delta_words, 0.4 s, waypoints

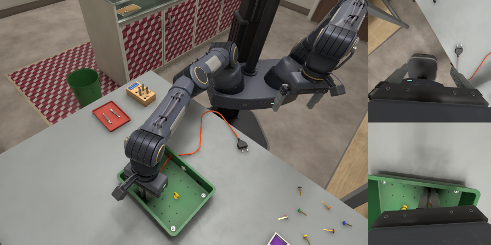R -71 644 251, -5 100 -8, -86 0 50, 7. L 378 494 490, 0 100 0, -99 0 -14, 110. Camera 1462, 5 77 63, 100 -6 0

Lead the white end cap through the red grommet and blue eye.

R left 1 near 3 tipaway 0 open 35 L right 0
